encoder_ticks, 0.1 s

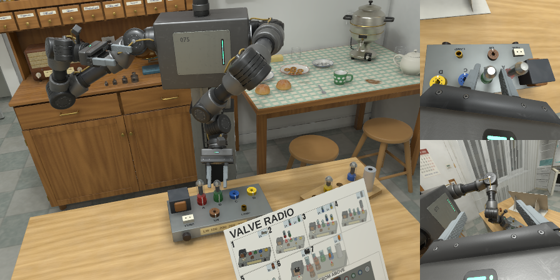R joints 21 58 35 141 -55 40 -72, 335 -255 523, 22 97 -7, 97 -22 -2, 110. L joints 95 -11 -134 112 -73 -50 39, 514 47 116, 71 -3 -71, -4 -100 0, 42. Torso joints 800. Base. Camera 1503 130 912, -85 -8 -53, -5 100 -7
2288,2706,2447,3653,1425,2502,1234,110,3127,1926,528,3321,1219,1483,2490,42,800,0,0,2048

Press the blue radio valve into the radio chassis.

2286,2706,2452,3654,1424,2503,1235,110,3137,1909,531,3354,1176,1490,2553,42,800,0,0,2048
